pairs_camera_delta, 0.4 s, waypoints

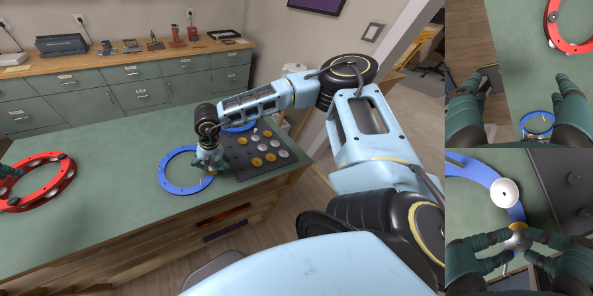R -38 73 548, 0 65 76, 99 11 -10, 14, tips 19 -15 108, 19 15 108, -19 15 108, -19 -15 108. L -477 108 299, 0 65 76, -24 -73 63, 112, tips 19 66 131, 19 -66 131, -19 -66 131, -19 66 131. Base. Head -26 49. Camera 496, 0 -65 -76

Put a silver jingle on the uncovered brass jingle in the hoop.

R: position x=+0 y=+3 z=+3 rotation rx=-0.1 ry=-0.1 rz=+0.0 grip=-14 thumb thumb_x=+0 thumb_y=+2 thumb_z=-1 index index_x=+0 index_y=-3 index_z=-2 middle middle_x=+0 middle_y=-2 middle_z=-2 ring ring_x=+0 ring_y=+3 ring_z=-2 | L: position x=+0 y=+0 z=+0 | base forward=+0 left=+0 turn_left=+0.0
